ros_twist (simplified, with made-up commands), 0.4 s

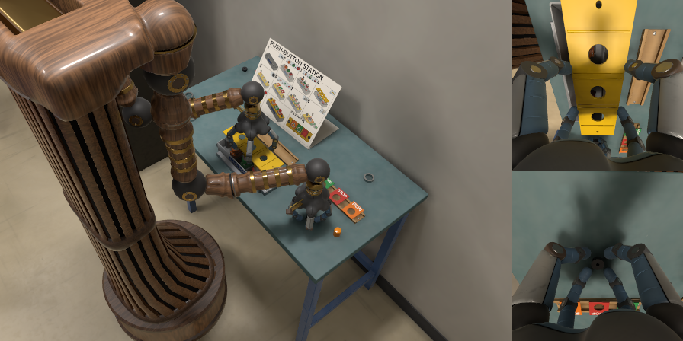R 407 -505 19, 0 0 -100, 76 65 0, 43, tips 0 -31 179, 31 0 178, -1 32 179, -31 0 178. L 446 -155 99, 0 0 -100, 77 64 0, 126, tips 0 75 179, 71 -1 179, 2 -71 179, -72 2 179. Base. Camera -374 -1039 1458, 43 45 -78, 73 -68 1

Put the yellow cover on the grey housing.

right_twist: {linear: {x: 0.000, y: 0.000, z: 0.000}, angular: {x: 0.00, y: 0.00, z: 0.00}}
right_gripper: {position: 0.043}
right_thumb: {thumb_x: 0.000, thumb_y: 0.000, thumb_z: 0.000}
right_index: {index_x: 0.000, index_y: 0.000, index_z: 0.000}
right_middle: {middle_x: 0.000, middle_y: 0.000, middle_z: 0.000}
right_ring: {ring_x: 0.000, ring_y: 0.000, ring_z: 0.000}
left_twist: {linear: {x: -0.024, y: 0.000, z: -0.004}, angular: {x: 0.00, y: 0.00, z: 0.00}}
left_gripper: {position: 0.110}
left_thumb: {thumb_x: 0.000, thumb_y: 0.000, thumb_z: 0.000}
left_index: {index_x: 0.000, index_y: 0.000, index_z: 0.000}
left_middle: {middle_x: -0.003, middle_y: 0.000, middle_z: -0.002}
left_ring: {ring_x: 0.002, ring_y: -0.003, ring_z: -0.002}
cmd_vel: {linear: {x: 0.000, y: 0.000}, angular: {z: 0.000}}
